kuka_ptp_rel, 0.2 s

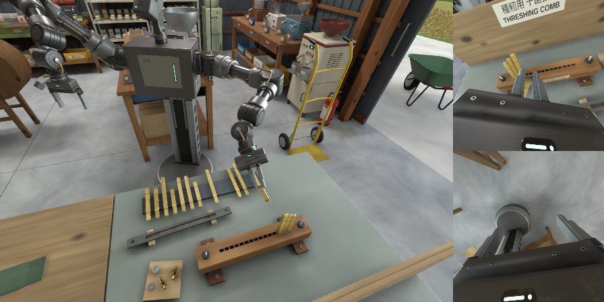R joints -24 144 28 128 -51 32 165, 409 -333 270, 0 0 -100, 0 -100 0, 110. L joints 95 59 -104 89 -31 -44 97, 731 527 208, 83 35 -43, 17 -90 -40, 15. Torso joints 709. Base. Camera 1182 439 769, -74 -5 -67, -9 100 3

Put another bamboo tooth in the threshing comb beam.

R: PTP_REL {A1 -0.14, A2 -0.07, A3 -0.05, A4 0.05, A5 0.05, A6 -0.20, A7 -0.01}
L: PTP_REL {A1 -2.90, A2 -1.31, A3 2.58, A4 -8.69, A5 10.29, A6 3.98, A7 7.42}
L: GRIP(0.0)
SET_torso({t1 1.1})
